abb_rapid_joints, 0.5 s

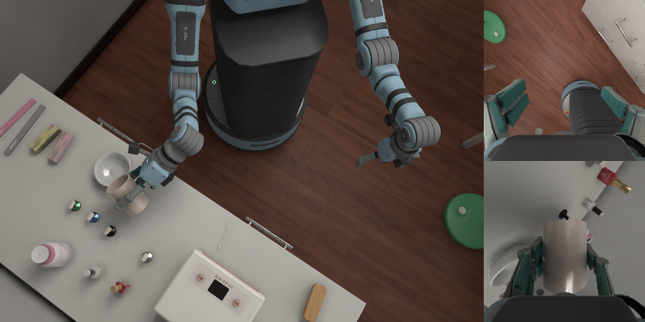R joints 39 14 90 -42 -91 -82, 524 -477 89, 34 -82 -46, 71 -9 70, 64. L joints 69 0 46 0 -115 0, 552 212 37, 0 0 -100, 0 -100 0, 120. Torso joints 205. Camera 730 -217 1007, -25 5 -97, 20 98 0
T_ROB_R: MoveAbsJ [38.6,13.5,89.6,-41.6,-90.5,-81.6], vmax, fine, tool0;
T_ROB_R: g_MoveTo 63.7;
T_ROB_L: MoveAbsJ [68.7,0.0,46.0,0.1,-114.8,0.1], vmax, fine, tool0;
T_ROB_L: g_MoveTo 120.0;
Set_torso [204.6];

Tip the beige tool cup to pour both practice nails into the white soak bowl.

T_ROB_R: MoveAbsJ [37.0,15.4,92.1,-38.5,-90.7,-77.1], vmax, fine, tool0;
T_ROB_R: g_MoveTo 47.7;
T_ROB_L: MoveAbsJ [68.6,0.0,46.3,0.1,-114.9,0.1], vmax, fine, tool0;
